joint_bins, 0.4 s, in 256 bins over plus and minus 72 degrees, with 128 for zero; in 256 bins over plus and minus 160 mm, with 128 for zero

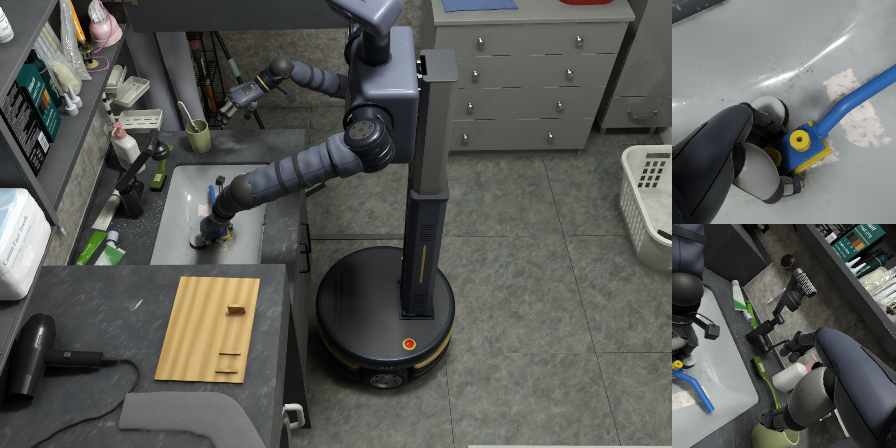R joints 1 25 -6 134 35 -63 -18, 482 -160 1018, 49 9 -87, 65 63 43, 72, tips 15 3 124, 24 90 125, 6 90 125, -10 40 66, -21 39 60. L joints 70 8 -134 62 54 -24 109, 549 27 707, -23 -31 -92, -95 -13 28, 39, tips 16 -16 124, 20 -72 125, 5 -69 124, -12 -70 121, -27 -70 109. Torso joints 771. Base. Camera 89 1351 2323, 4 -64 -77, -100 -2 -3

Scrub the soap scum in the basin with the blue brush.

128 128 128 128 128 128 128 191 128 128 128 128 128 128 128 128 128 128 128 128 128 128 128 128 128 128 127 129 128 127 157 127 137 128 128 119 129 127 118 129 128 116 129 128 118 128 128 128 128 128
